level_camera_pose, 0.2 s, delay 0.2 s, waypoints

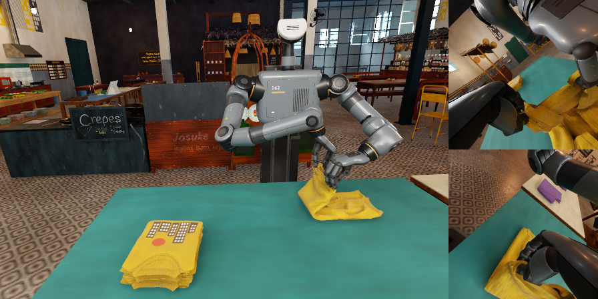R 374 414 992, -28 96 -1, 96 28 -5, 0, tips 17 42 122, 24 58 125, 6 59 125, -13 54 121. L 372 415 833, -29 96 -1, 96 29 6, 0, tips 17 -44 121, 25 -59 124, 6 -59 125, -13 -53 121. Base. Camera 1367, -1 32 95, 100 3 0
R594603498472596499596528495000t500500500i500500500m500500500r500500500 L593604458471596499596529506000t500500500i500500500m500500500r500500500 B500500500

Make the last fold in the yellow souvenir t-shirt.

R604606498472596499596528495000t505529485i498479491m500489495r500498500 L603606458471596499595529506000t504475487i498520491m500510496
